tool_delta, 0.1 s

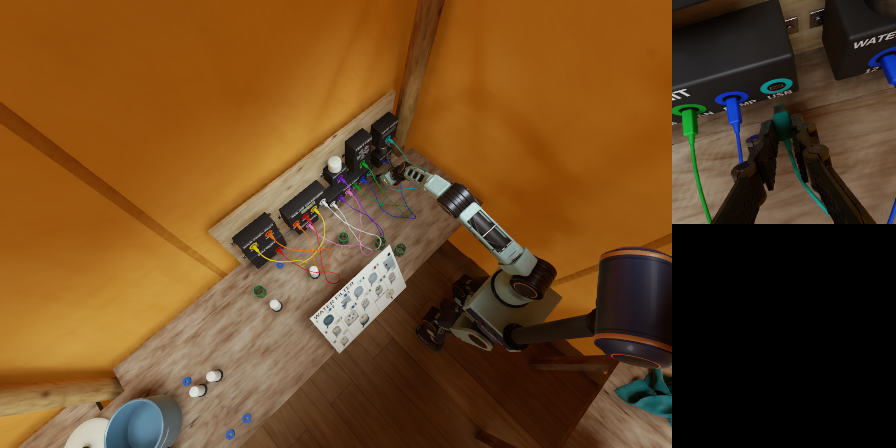R 168 1382 863, -37 84 40, 73 -1 68, 16. Base. Camera 1453, -3 91 40, 100 3 0

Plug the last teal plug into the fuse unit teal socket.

R509502505499501500484 B500500500
